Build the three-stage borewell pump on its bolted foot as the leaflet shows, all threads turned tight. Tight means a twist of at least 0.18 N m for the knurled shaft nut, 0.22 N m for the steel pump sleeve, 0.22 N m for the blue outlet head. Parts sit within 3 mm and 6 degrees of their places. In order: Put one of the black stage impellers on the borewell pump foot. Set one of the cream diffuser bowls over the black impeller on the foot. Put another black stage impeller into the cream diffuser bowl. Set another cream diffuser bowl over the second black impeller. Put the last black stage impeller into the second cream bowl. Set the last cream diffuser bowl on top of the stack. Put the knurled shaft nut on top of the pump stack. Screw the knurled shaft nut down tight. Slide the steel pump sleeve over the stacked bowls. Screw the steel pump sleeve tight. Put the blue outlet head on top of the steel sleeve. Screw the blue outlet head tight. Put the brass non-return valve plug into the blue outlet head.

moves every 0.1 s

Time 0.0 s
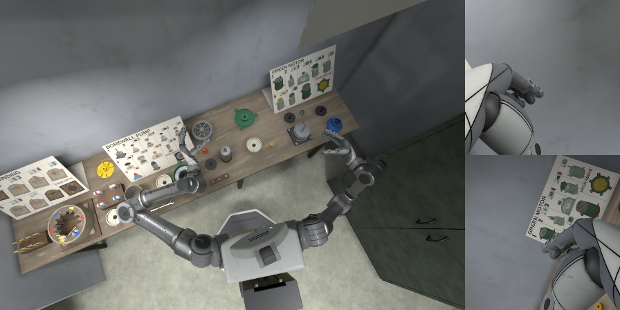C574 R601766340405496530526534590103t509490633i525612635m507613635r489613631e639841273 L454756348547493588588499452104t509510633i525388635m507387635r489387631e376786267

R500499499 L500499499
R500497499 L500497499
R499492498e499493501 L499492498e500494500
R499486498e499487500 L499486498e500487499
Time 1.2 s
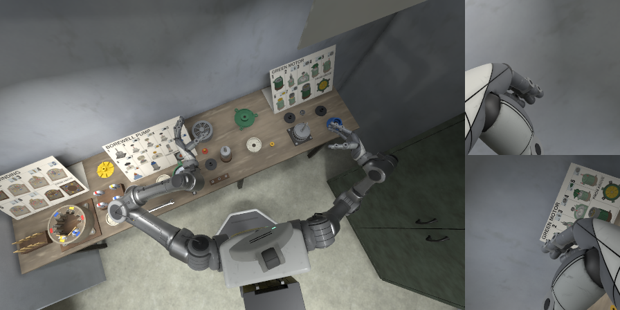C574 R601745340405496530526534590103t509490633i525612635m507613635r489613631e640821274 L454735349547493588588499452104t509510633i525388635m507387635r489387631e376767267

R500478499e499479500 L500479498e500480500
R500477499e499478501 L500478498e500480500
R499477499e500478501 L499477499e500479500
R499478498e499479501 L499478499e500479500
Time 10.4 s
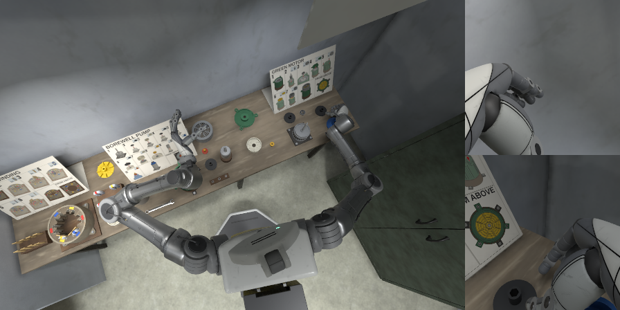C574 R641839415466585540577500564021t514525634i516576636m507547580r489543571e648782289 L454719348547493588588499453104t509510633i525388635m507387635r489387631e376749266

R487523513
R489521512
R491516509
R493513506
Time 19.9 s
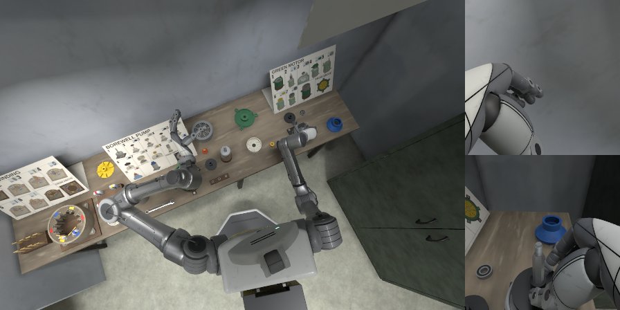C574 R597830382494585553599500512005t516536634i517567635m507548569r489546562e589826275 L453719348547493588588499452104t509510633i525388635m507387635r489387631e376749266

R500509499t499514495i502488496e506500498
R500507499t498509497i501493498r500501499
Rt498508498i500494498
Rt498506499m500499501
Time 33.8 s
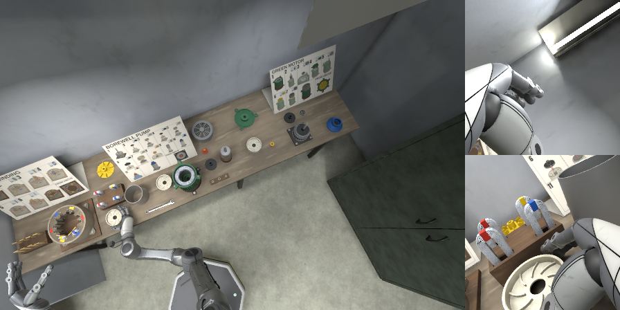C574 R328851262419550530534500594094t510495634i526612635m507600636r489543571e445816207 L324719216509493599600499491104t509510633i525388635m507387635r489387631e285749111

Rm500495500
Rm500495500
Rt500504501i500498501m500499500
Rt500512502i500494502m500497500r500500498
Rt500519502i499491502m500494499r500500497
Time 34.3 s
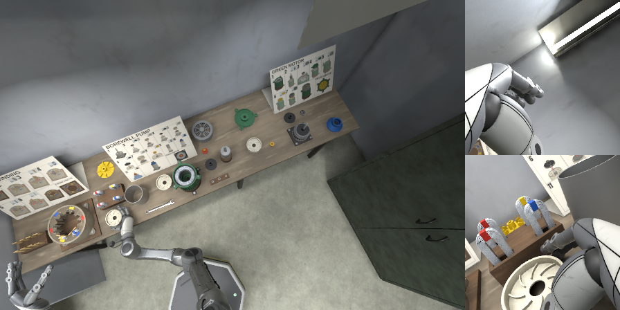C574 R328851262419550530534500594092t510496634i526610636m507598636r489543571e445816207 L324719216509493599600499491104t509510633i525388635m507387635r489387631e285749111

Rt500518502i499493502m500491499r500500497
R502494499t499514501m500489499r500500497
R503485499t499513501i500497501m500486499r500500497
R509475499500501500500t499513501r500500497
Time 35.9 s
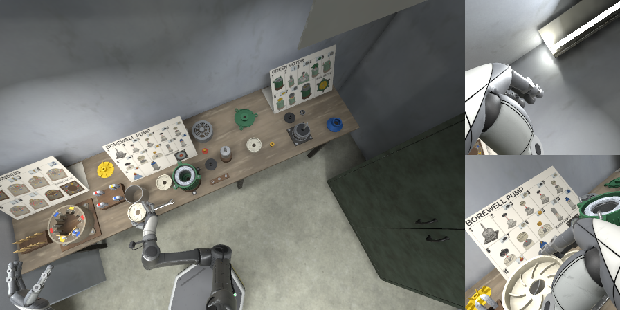C574 R380807267426550545553500585086t510498634i525603638m507598636r489547560e480822210 L324719216509493599600499491104t509510633i525388635m507387635r489387631e285749111

R556485529500507500500t499516501e536495508
R556486530500507500500t498516501e537493507
R556487530501507500500t498516501e537492507
R556488530501507500500t498516501e537491506
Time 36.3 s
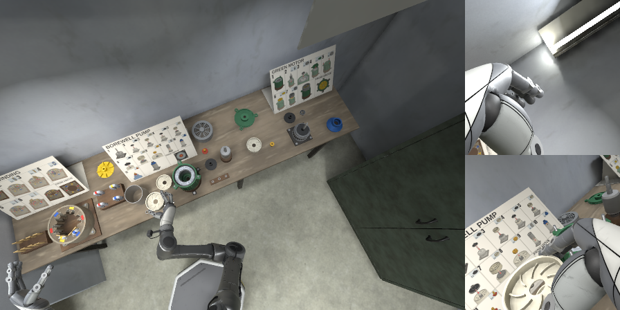C574 R403801279431550552560500580086t510498634i525603638m507598635r489547560e496820213 L324719216509493599600499491104t509510633i525388635m507387635r489387631e285749111

R555488530500507500500t498516501e536490505
R555489529500507500500t498516501e535488503
R556489529500507500500t498516501e535487501
R555491528501507500500t498516501e535486500
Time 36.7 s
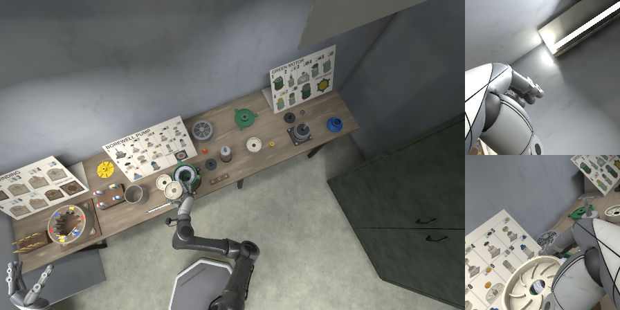C574 R426797292435550558567501574086t510498634i525603638m507598635r489547560e511815213 L324719217509493599600499491104t509510633i525388635m507387635r489387631e285749111

R556492528501508500500t498516501e534486499
R556493528500508500500t498516501e532486497
R556494529500507500500t498516501e530485496
R555495528500507500500t498516501e528485496
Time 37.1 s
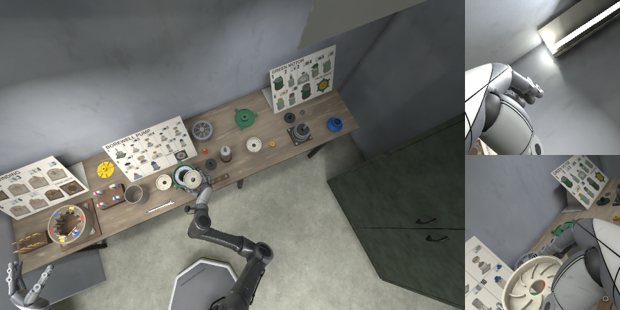C574 R449794304441550564574501567086t510497634i525602638m507598635r489547560e526809212 L324719217509493599600499491104t509510633i525388635m507387635r489387631e285749111

R556497528501508499500t498516501e526486495
R556497528501508499500t498516501e523486495
R557498528500508500500t498517501e521487495
R557499528500508500500t498517501e519488496
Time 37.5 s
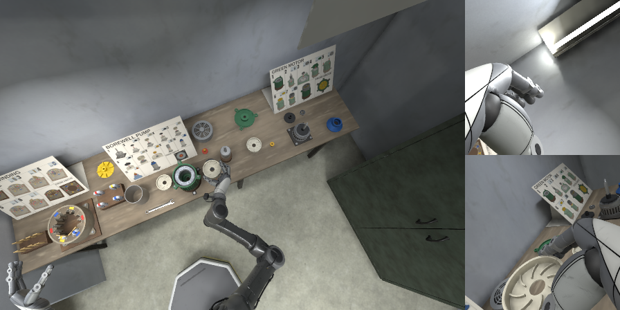C574 R473794316448550569580501560086t510498634i525602638m507598635r489547560e537802209 L324719217509493599600499491104t509510633i525388635m507387635r489387631e285749111

R556500528500508500500t498516501e516488497
R556500527500508500500t498516501e513488499
R556500527501508500500t497516501e511489500
R556501527501508499500t497516501e509490502
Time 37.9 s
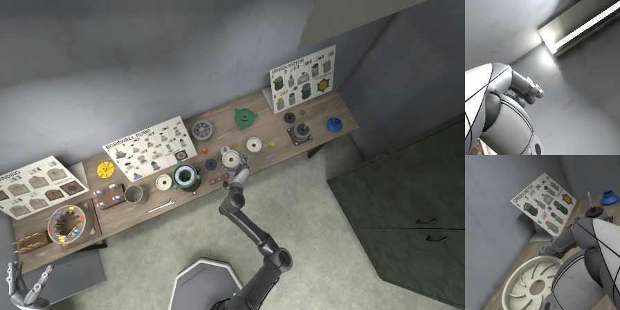C574 R497794328455550574586501551086t510497634i525602638m507598635r489547560e544797208 L324719217509493599600499491104t509510633i525388635m507387635r489387631e285749111

R556502528500508499500t497516501e506490505
R555504528500508500500t497516501e503492506
R555506527500508500500t497516501e501493508
R554507526500507500500t497516501e499493510
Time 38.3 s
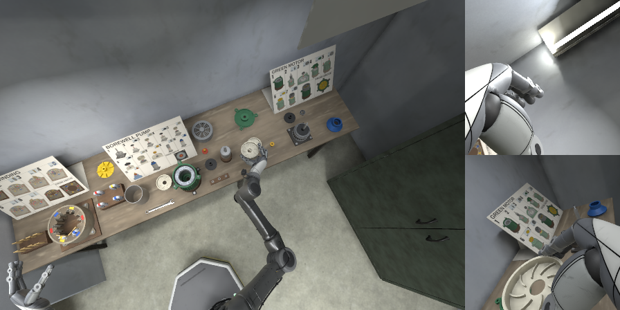C574 R520796340463550578591501542086t510497634i525602638m507598635r489547560e546793210 L324719217509493599600499491104t509510633i525388635m507387635r489387631e285750111

R551508525501507500500t497516501e497494512
R542507520501506499500t497516501
R531505514500505499500t497516501
R518502507t497516501i500501500
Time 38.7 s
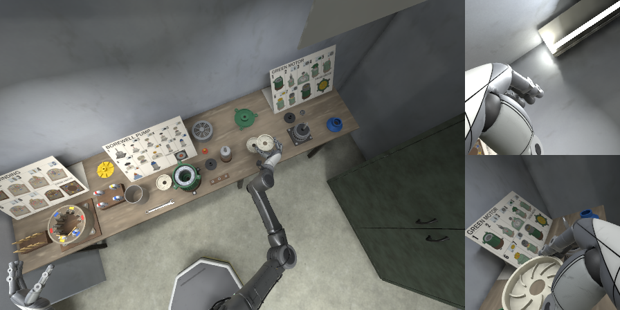C574 R539799349469550581593501536086t510497634i525602638m507598635r489547560e546790214 L325719217509493599600499491104t509510633i525388635m507387635r489387631e285750111

R507500502t497516501
Rt497516501
Rt497516501i500498500m500489499
R499499498500501500500t497515501
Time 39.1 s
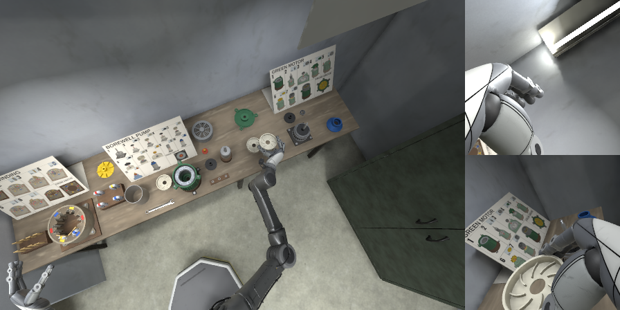C574 R541799350470550581594500535086t510498634i525603637m507598635r489547560e546790214 L324719217509493599600499491104t509510633i525388635m507387635r489387631e285750111

Rt496515501
Rt497516501m500488499
Rt496516500i500499500 B502498499
Rt496516500i500498500 B508490494
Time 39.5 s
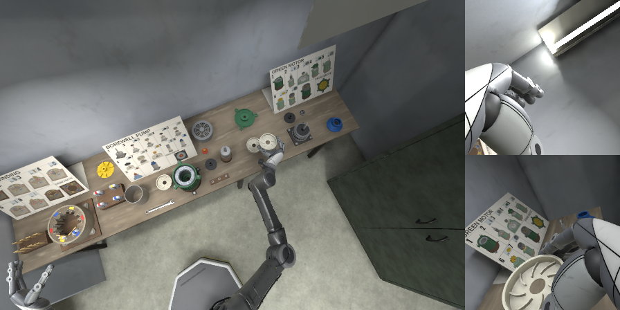C574 R541799350471550581594501534085t510499634i525602637m507599635r489547560e545790215 L325719217509493599600499491104t509510633i525388635m507387635r489387631e285750111

Rt496516500 B518480488
Rt496516501 B527469482
Rt496516501 B533461477
R503504504t496516501 B538455473
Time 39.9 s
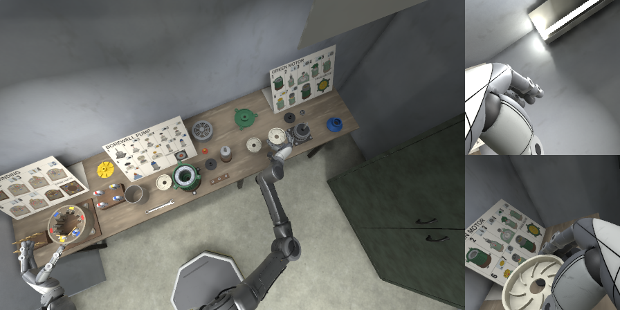C574 R555799360475550583596500529085t510499634i525601637m507599635r489547560e554790225 L333719237514493599599499486104t509510633i525388635m507387635r489387631e290750134

Rt496516501 B541451471
Rt496516500 B541451471
Rt496516500 B539454473
Rt495516500 B535459475
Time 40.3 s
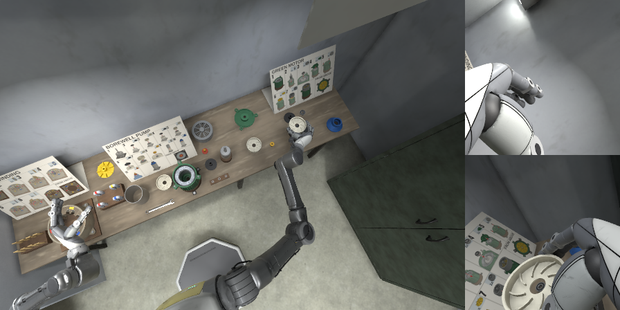C574 R584800375481550584598501521085t510499634i525601637m507599635r489547560e571790239 L352719271522493597598499478104t509510633i525388635m507387635r489387631e299750171

Rt495516501 B529466480
Rt495516501 B520476485
Rt495516501 B511488492
Rt495516500
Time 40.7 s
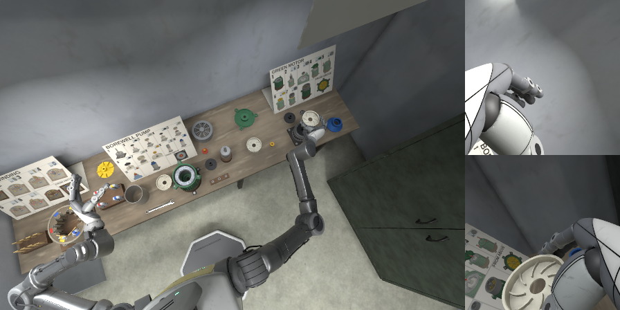C574 R599801382485550585599501517085t510499634i525601637m507599635r489547560e580790246 L364719289526493596596499474104t509510633i525388635m507387635r489387631e305749189

Rt495516500
Rt495516500
R501501501500500500500t495516501
Rt495516501
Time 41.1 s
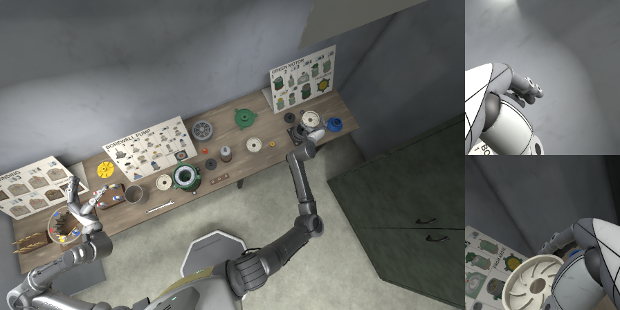C574 R598799380485550585599500517085t510499634i525601637m507599635r489547560e580790247 L362719287526493596596499473104t509510633i525388635m507387635r489387631e306750190

Rt494516501
R499498498t494516500
Rt494516500
Rt494516500m501488499
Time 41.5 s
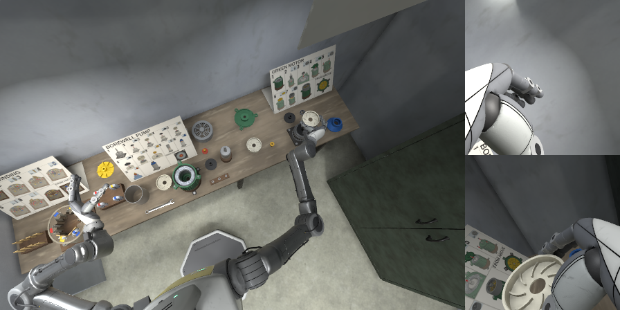C574 R599799381485550585599500517085t510499634i525601637m507599635r489547560e580790247 L363719287526493596596499473104t509510633i525388635m507387635r489387631e306749190

Rt494516500
R500501500t494516500
R499507501500500499500t494516500
R499511501t494516501
